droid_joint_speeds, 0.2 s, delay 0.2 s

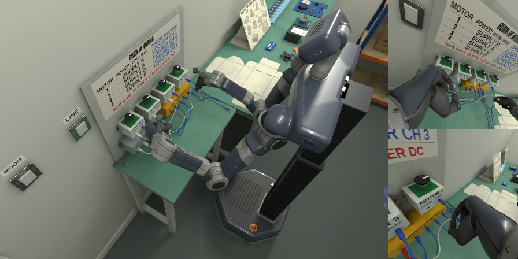R joints -43 34 19 90 -49 -93 88, 562 -81 222, 44 17 -88, 36 -93 0, 0, tips 17 39 107, 19 51 108, 7 45 63, -10 43 56, -22 42 51. L joints 49 45 -9 92 67 -105 39, 498 314 370, 9 -87 -49, -94 -24 26, 11, tips 17 -29 106, 17 -65 108, 7 -44 74, -10 -40 66, -22 -39 60. Torso joints 667. Base. Camera 72 810 1216, 28 -51 -81, -86 -51 2

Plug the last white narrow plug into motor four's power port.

[0.11, 0.13, 0.01, -0.19, 0.01, 0.11, -0.03, 0.99, 0.000, 0.000, 0.000, 0.000, 0.000, 0.000, 0.000, 0.000, 0.000, 0.000, 0.000, 0.000, 0.000, 0.000, 0.000, 0.00, 0.00, 0.00, 0.01, 0.00, 0.00, 0.01, 0.89, 0.000, 0.000, 0.000, 0.000, 0.000, 0.000, 0.000, 0.000, 0.000, 0.000, 0.000, 0.000, 0.000, 0.000, 0.000, 0.000, 0.000, 0.000, 0.00]
